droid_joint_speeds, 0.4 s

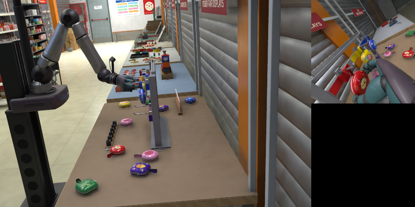R joints 0 36 -2 121 42 -60 66, 609 -123 237, 97 0 -24, 0 -100 0, 63, tips 15 8 124, 24 85 125, 6 85 125, -10 43 56, -22 42 51. Torso joints 674. Base. Camera 702 -1714 617, -1 95 -30, 100 -1 -9

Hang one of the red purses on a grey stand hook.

[0.00, 0.08, 0.00, -0.06, -0.02, -0.05, 0.04, 0.50, 0.000, 0.000, 0.000, 0.000, 0.000, 0.000, 0.000, 0.000, 0.000, 0.000, 0.000, 0.000, 0.000, 0.000, 0.000, 0.000, 0.000, 0.000, 0.000]
